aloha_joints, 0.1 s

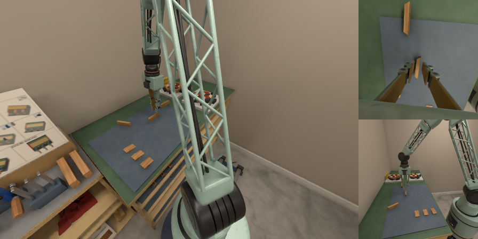R joints 30 26 113 5 43 59, 606 -308 94, 0 7 -100, -100 4 0, 29. Torso joints 23. Base. Head -52 41. Camera 32 144 601, 47 -59 -66, -79 -62 0
[0.523, 0.448, 1.979, 0.091, 0.751, 1.025, 0.17, 0.023, 0.000, 0.000, 0.000, -0.905, 0.716]

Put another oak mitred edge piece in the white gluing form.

[0.523, 0.466, 1.990, 0.095, 0.721, 1.020, 0.17, 0.023, 0.000, 0.000, 0.000, -0.905, 0.717]
